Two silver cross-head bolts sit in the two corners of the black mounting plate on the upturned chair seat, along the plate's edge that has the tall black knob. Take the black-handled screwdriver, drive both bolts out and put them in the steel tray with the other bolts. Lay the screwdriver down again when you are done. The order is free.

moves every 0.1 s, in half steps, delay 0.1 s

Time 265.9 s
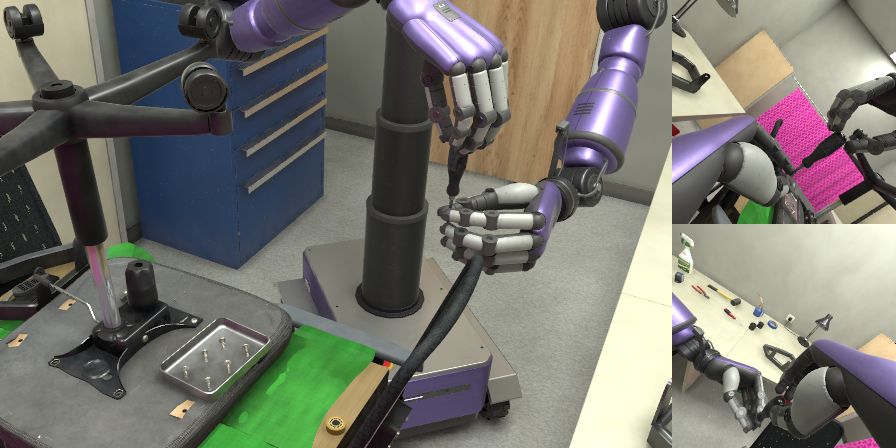C531 R551625536507600498579493440028t526553718i537608719m507608720r478609713l452612691e443612631 L552666536401498487487499599000t527432717i537407720m508406718r479411713l451407691e659603671

Ri500495500m500494500r500495500l500495500
Ri500496500m500494499r500495500l500495500 Lt502473490i498520491r500504498
Ri500495500m500494500r500495500l500495500
Ri500495500m500495500r500495500l500495500
Ri500498500m500499500r500495500l500495500
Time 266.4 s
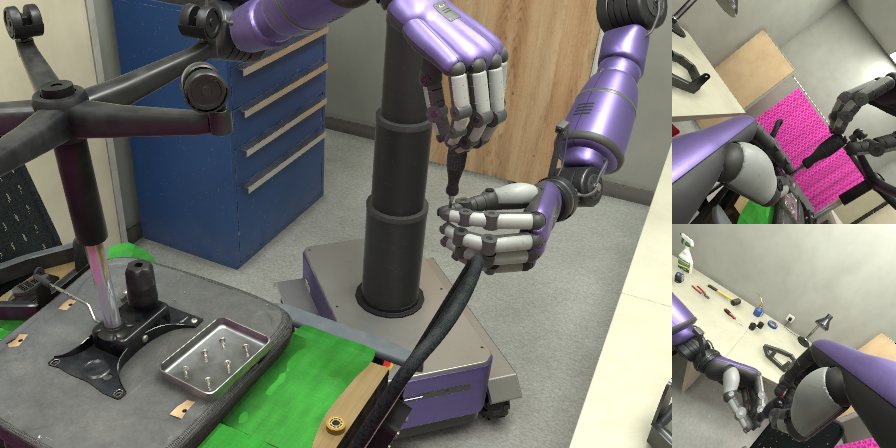C531 R551625536507600498579493440023t526551717i537601720m507600720r478601713l452605691e443612631 L552666537401498487487500599000t526432717i536407719m508406718r478412712l451407691e659603671

Rt501504499i500500499r500496500l500496500
Rt501506499i500499499m500501499l500497500
hold
Rt500504499m500498499r500498500l500498500
Rt500504500i500497500
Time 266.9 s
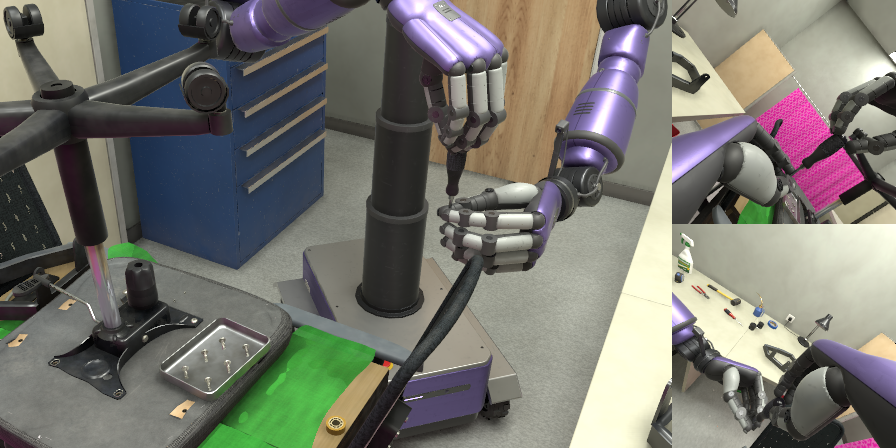C531 R551625536507600498579493440019t527555717i537600719m507599719r478595713l452599691e443612631 L552666536401498487487500599000t526432717i536407719m508406718r478412712l451407691e659603671

Ri500496499
Rm500498500r500499500l500499500
Rt500504500i500495499m500497500r500498500l500498500
Rt500505499
Ri499495499m500497500r500498500l500498500
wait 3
Lt501486496i499510497m500502500r501502499
Lt501500500i500501500m500501500r500501500
Lt500501500i500499500m500499500r500498500l500498500
Lt500502499i500497499m500497499r500497500l500497500
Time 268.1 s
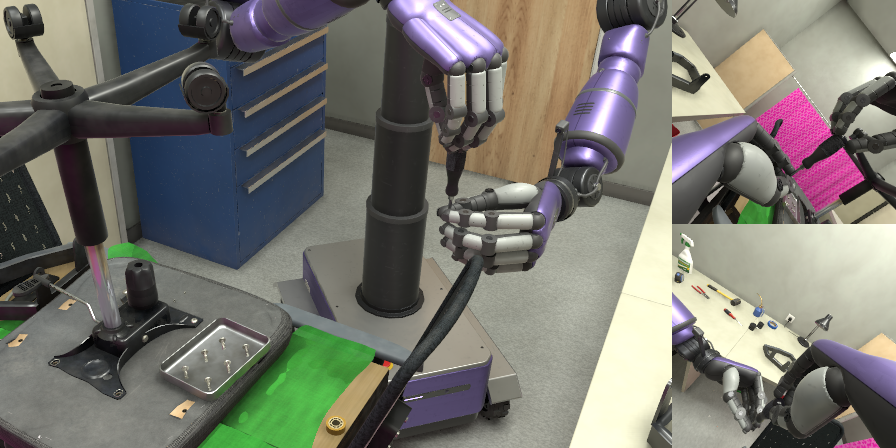C531 R551625536507600497579493440016t526555718i536598720m507597720r478592713l452595691e443612631 L552666536401498487487500599002t526434718i536406720m507406719r478411713l451407691e659603671

Lt500502500i500495500m500495500r500495500l500495500
Rt500506499 Lt500505500i500489501m500493500r500489501l500490500
Rt500507499i500496499m500497499r500499500l500499500 Lt501505500i500493500r500488500l500490500
Rt500504499i500498500m500497499r501500500l499500500 Lt501503500r500490500l500491500
Rt500504499i500497500m500497499r501500500l500501500 Lm500498500r500496500
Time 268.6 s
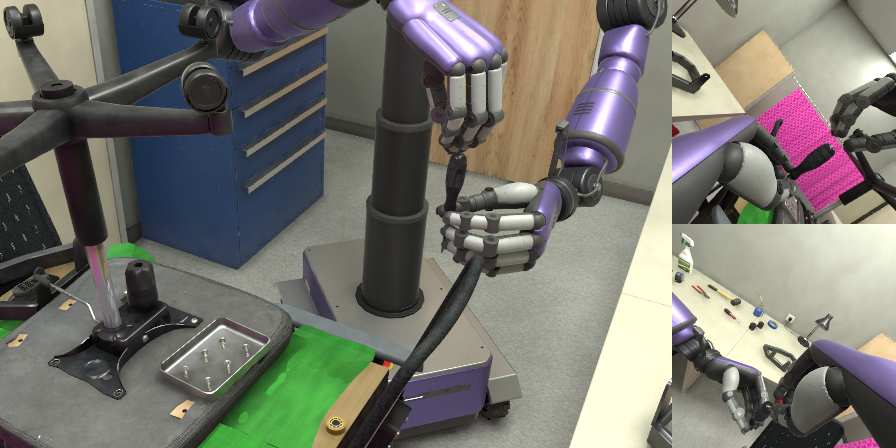C531 R551625536507600498580493440007t527562716i536594718m507595719r478592713l452595691e442612631 L552666536401498487487500599016t525440717i536396720m507398718r478398713l452395691e659603671

Rt500502501i501498501m500497500r500501500l500501500 Lm500499501
Ri501498501r499500500 Lt500499500i501501500
Rt500501502
Rt500504501
Rt500505500
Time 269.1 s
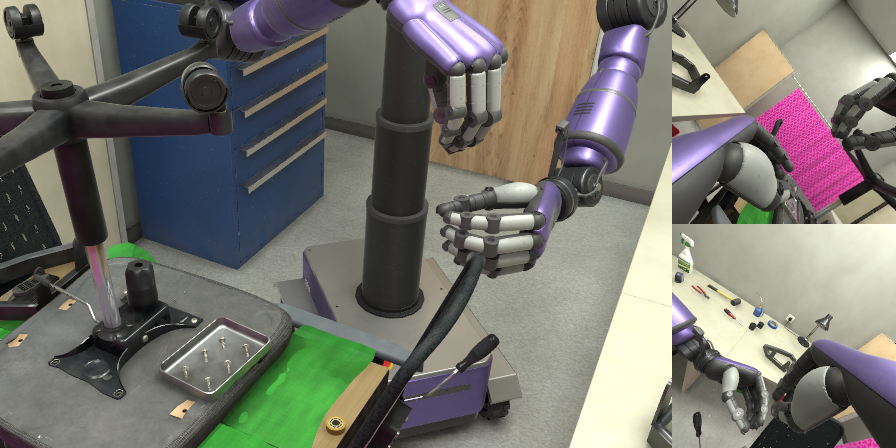C531 R551625536507600498579493440001t527564718i537591720m507591719r478592713l452596691e443612631 L552666536401498487487500599016t526440717i537397719m507397719r478396713l451392691e659603671

Rt500506500
R499498503t500502499 L499496503
Rt500504499i499497499m500499500
Rt500508497i499495498m500498499
Rt501511497i499494498m500497499
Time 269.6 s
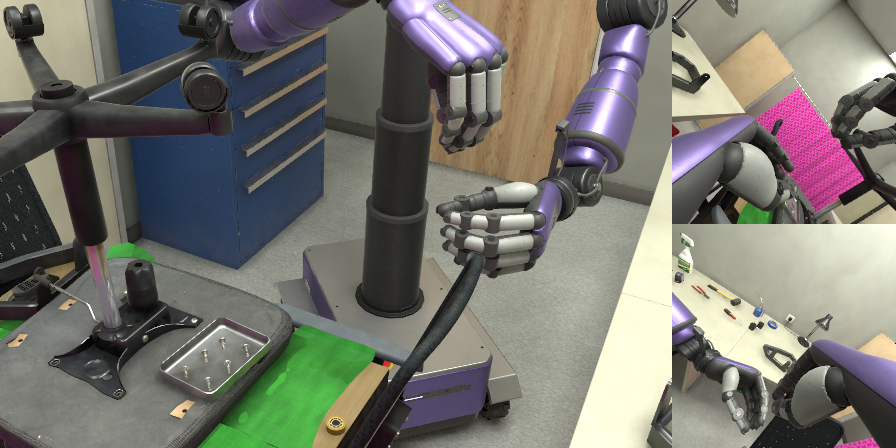C531 R551625536507600498579493440000t527570717i537591720m507591719r478592713l452596691e443612631 L552666536401498487487499599016t526440717i537397719m507397719r478396713l451392691e659603671

Rt500506499i500496499m500499500
Rt500501500i500498500m500501501
Ri500498499
Ri500499499m500501500 E510506
Ri500499499 E535520
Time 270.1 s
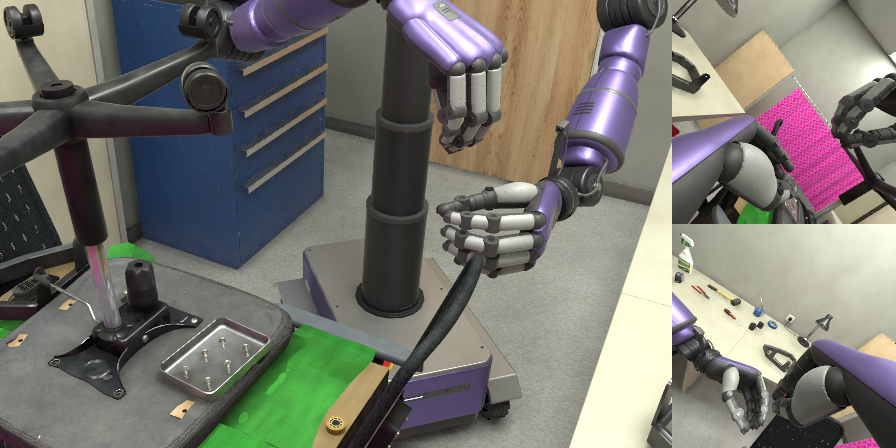C531 R551625536507600498579493440000t526570718i537591720m507590719r478592713l452596691e443612631 L552666536401498487487500599016t526440717i537397719m507397719r478396713l451392691e659603671

Rt500503499i500498499 E568540
E597557
E611565
E606562
E582548
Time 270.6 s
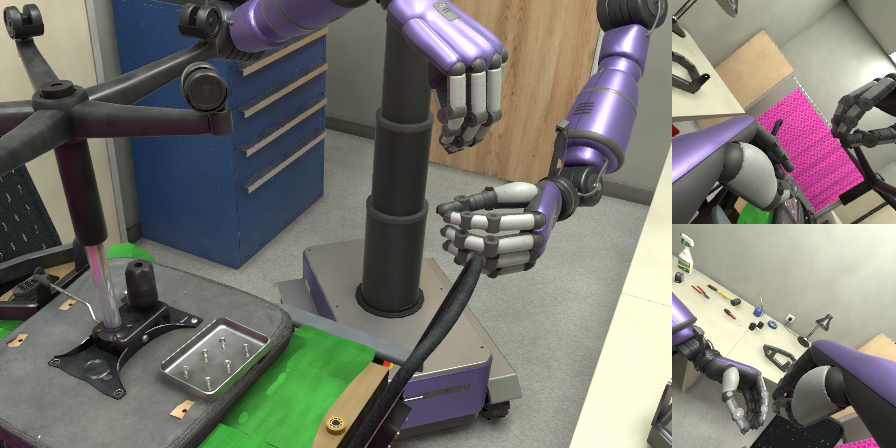C531 R551625536507600498579493440000t526571717i537592719m507590719r478592713l452596691e443612631 L552666536401498487487499599016t526440717i537397719m507397719r478396713l451392691e659603671

hold
hold
hold
hold
hold
